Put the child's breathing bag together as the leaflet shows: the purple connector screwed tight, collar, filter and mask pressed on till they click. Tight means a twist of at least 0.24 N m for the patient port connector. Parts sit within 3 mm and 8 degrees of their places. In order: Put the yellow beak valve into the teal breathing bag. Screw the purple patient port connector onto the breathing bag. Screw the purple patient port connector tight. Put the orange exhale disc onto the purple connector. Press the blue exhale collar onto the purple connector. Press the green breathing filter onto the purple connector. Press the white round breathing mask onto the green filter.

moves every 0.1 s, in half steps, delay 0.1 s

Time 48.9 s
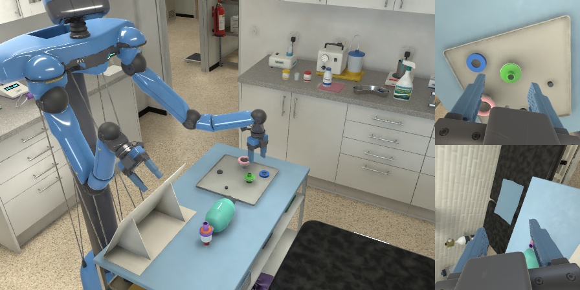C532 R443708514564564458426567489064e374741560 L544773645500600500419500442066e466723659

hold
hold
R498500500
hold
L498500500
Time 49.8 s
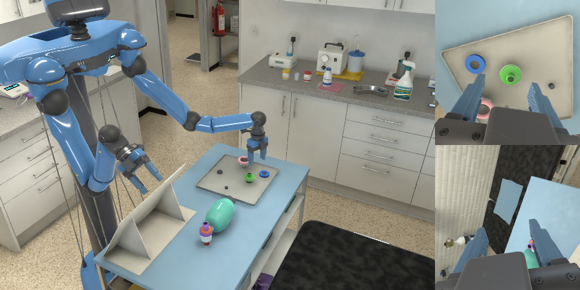C532 R443714514564564458426567489064e373746560 L544778645500600500419500442066e466728659

R500550500e492544507 L500550500e500542500
R500542500e498542502 L500540500e500540500
R498538502e502540500 L498538500e500542500
R498538502e502540500 L498538500e500542500
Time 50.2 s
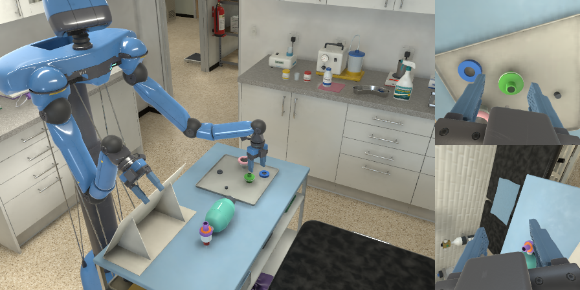C532 R443724514564564458426567489064e372755561 L544788645500600500419500442066e466737659

R500536500e504538499 L500536500e500540500
R500524500e512532492 L500524500e502536500
hold
hold
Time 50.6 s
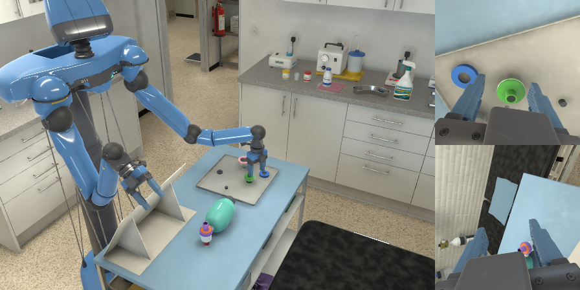C532 R443729514564564458426567489064e374762560 L544794645500600500418500442066e466744659

hold
hold
hold
L516494522500496500500
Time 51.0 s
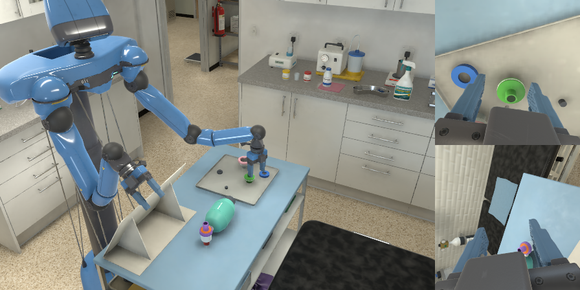C532 R443729514564564458426567489064e374762560 L544793645500600500419500442066e466744659

L531488545500490502500
L543492566500486502500
L547504577500486500500
L537520565500488498500
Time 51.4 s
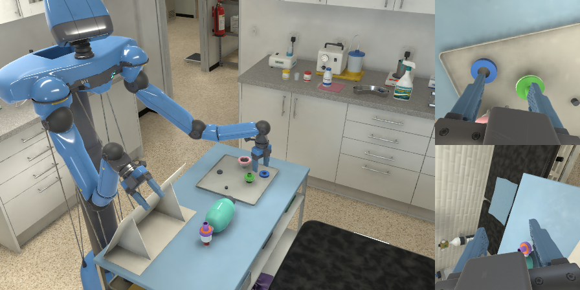C532 R443729514564564458426567489064e374762560 L553793658499600500424499435066e474736664

R500500500 L522530541500492498500
L508522520
hold
hold
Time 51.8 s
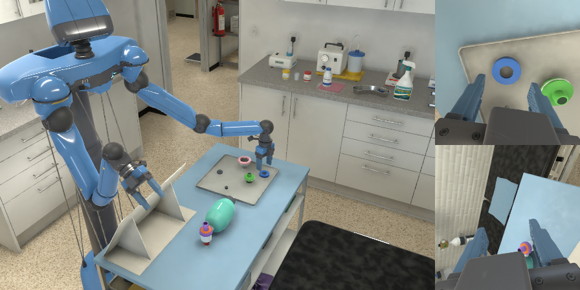C532 R443729514564564458426567489064e374762560 L556797664500600500426500432066e476733667

hold
L502532500
L506562499
L504560499
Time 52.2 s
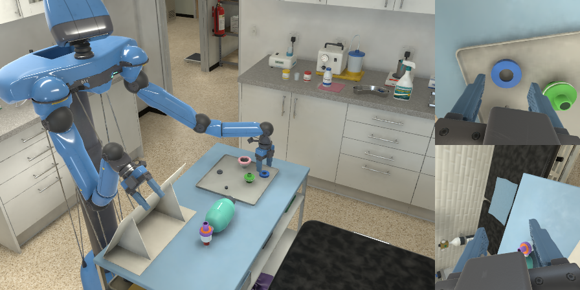C532 R443729514564564458426567489064e374762560 L556804664500600500426500432066e478731667

R500500500 L504538499
L500520500
hold
hold
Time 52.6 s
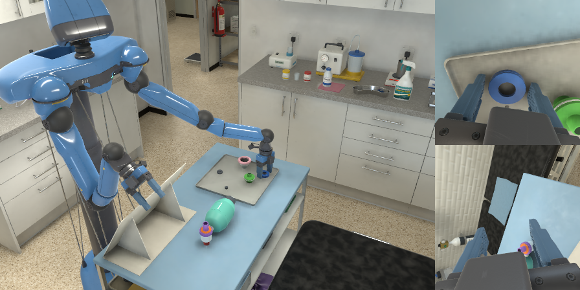C532 R443729514564564458426567489064e374762560 L557809664500600500426500432066e480728667

L500498500500500500474
L500500500
hold
L500500500
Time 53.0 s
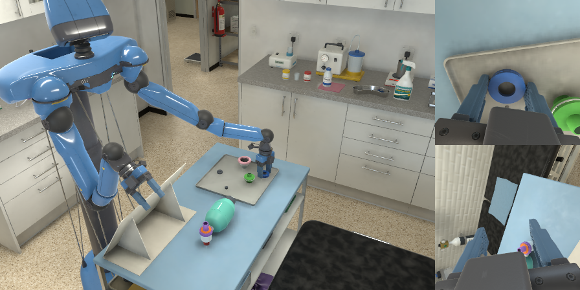C532 R443729514564564458426567489064e374762560 L557809664500600500426500432052e480728667

L500500500
hold
hold
hold
L498482491
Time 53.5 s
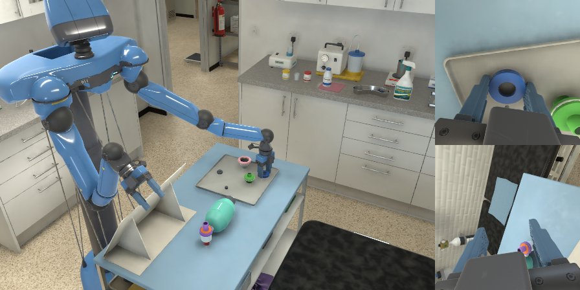C532 R443729514564564458426567489064e374762560 L557809664500600500426500432052e480727667

L494464480500504500500
L487452454500510500500
L480450428500514502500
L475456413500516502500
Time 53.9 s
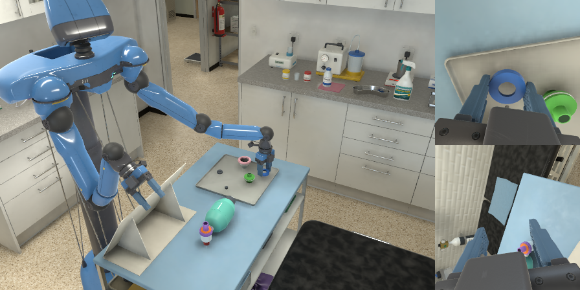C532 R443729514564564458426567489064e374762560 L555801657500600500423500436052e475734662

L473464406500518502500
L469470406500518502500
L466474407500518502500
L464480407500520500500
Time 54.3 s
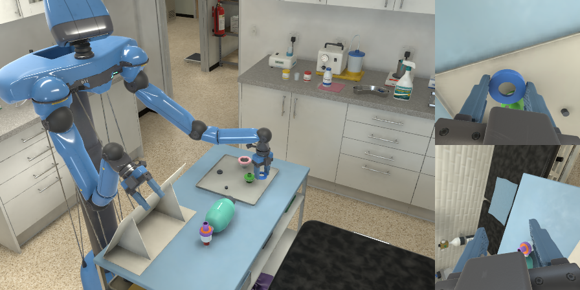C532 R443729514564564458426567489064e374762560 L548793634499600500414499448052e471737653

L462484406500520500500
L460484408500520500500
L460486408498520500500
L458490407498520500500
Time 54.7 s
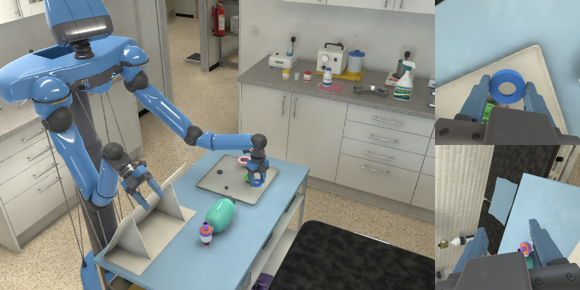C532 R443729514564564458426567489064e374762560 L540790616499600501408500460052e466739644

L456492407500520500500
L456494409500520500500
L455494411498520500500
L453494411498520500500
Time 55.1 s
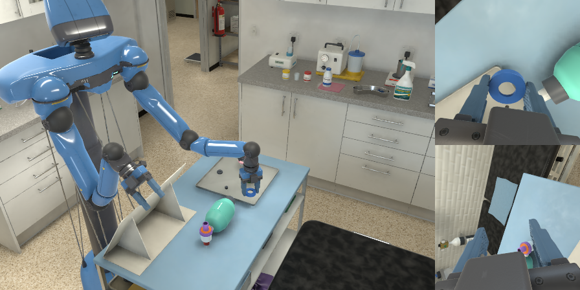C532 R443729514564564458426567489064e374762560 L531789595500600500403500475052e462738634

L453496412500518500500
L456496419500516500500
L463498433498514500500
L479500463498510500500
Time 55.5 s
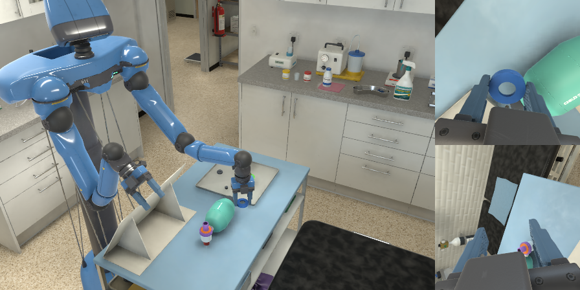C532 R443729514564564458426567489064e374762560 L521788577500600500401500488052e458736626

hold
L500498502
hold
R500498500
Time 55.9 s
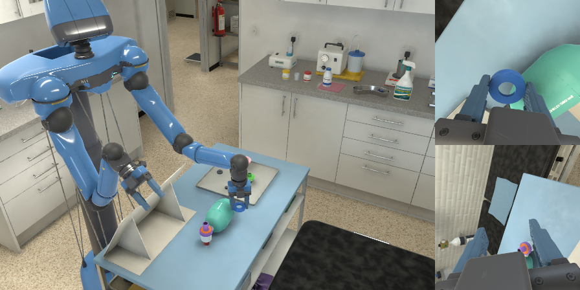C532 R443729514564564458426567489064e374762560 L520788574500600500400500491052e458736625

R498490500e502490500 L500490500e502488498
R498474500e500476500 L500474500e502472498
R500460500e502462500 L500458500e502460498
R500450502e507454495 L498450502e500456498
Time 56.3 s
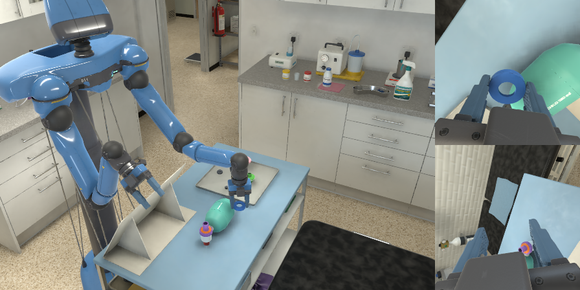C532 R443725514564564458426567489064e374757560 L520784574500600500400500491052e458731625

R500448502e507454495 L498448502e500456498
R500452502e505456497 L500452500e502456498
R500458500e500458500 L500458500e502458498
R500468500e491464506 L500468500e500458500
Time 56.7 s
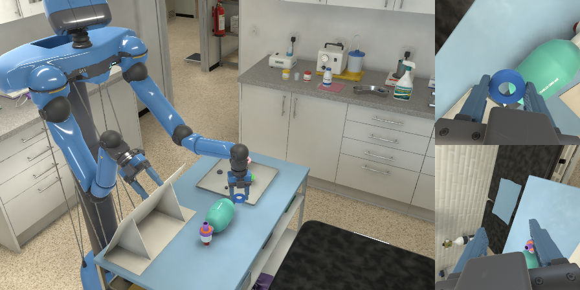C532 R443713514564564458426567489064e375747559 L520772574500600500400500491052e458722625

R498484500e488478508 L500484500e500472500
hold
R500500500
hold
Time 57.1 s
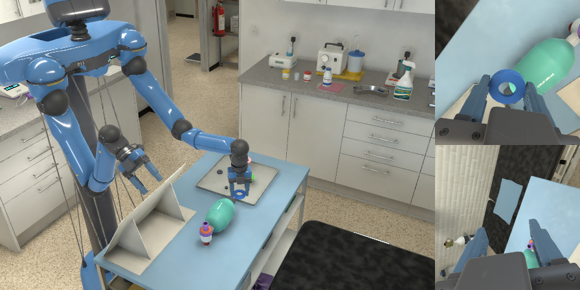C532 R442711514564564458426567489064e374744560 L519770574500600500400500491052e458718625

hold
L481498482500504500500
L459498463500510500500
L442500445500514500500
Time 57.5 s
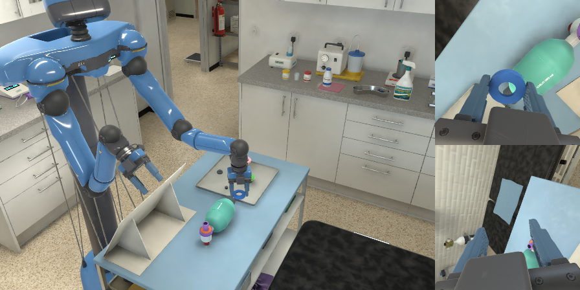C532 R443711514564564458426567489064e374744560 L517770571500600500400500493052e456719623

L434500435500518500500
L428502432502518502500
L428502432500518502500
L428502432500520500500
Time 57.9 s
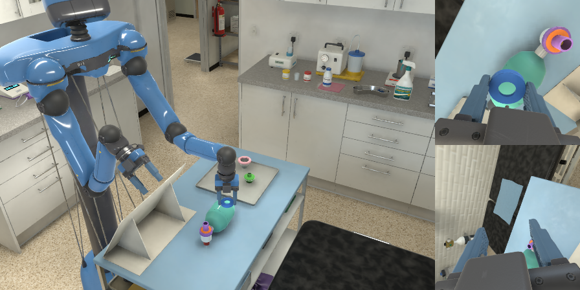C532 R443711514564564458426567489064e374744560 L500771555500600500400500508052e449718616

L430502432500520500500
L434504435500516500500
L439510442500514500500
L456514458498512500500
